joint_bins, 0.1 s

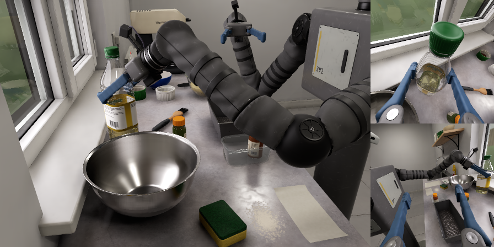R joints 12 29 41 137 -90 113 -55, 301 -227 298, 19 98 -7, 98 -19 -1, 124. L joints 71 20 -50 86 -149 80 -9, 735 -1 216, 63 -51 -59, -62 -78 0, 82. Camera 649 771 474, -12 -89 -43, -99 15 -3

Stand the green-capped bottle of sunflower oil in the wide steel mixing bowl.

128 128 128 128 128 128 128 255 135 132 129 131 128 134 130 148
